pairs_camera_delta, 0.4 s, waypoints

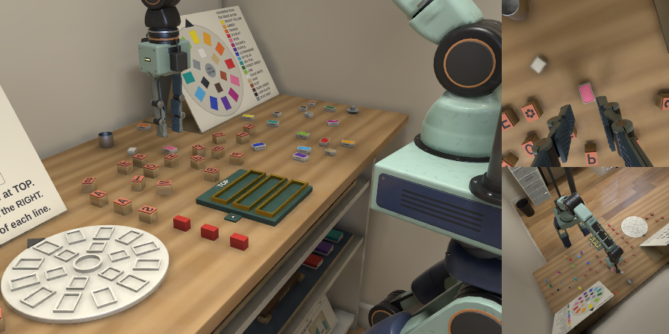R -180 -93 1118, 0 92 40, 62 -31 72, 33. Base. Camera 435, 0 -92 -40

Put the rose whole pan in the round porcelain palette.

position x=-7 y=+10 z=+27 rotation rx=+0.5 ry=-0.6 rz=+0.3 | base forward=+0 left=+0 turn_left=+0.0
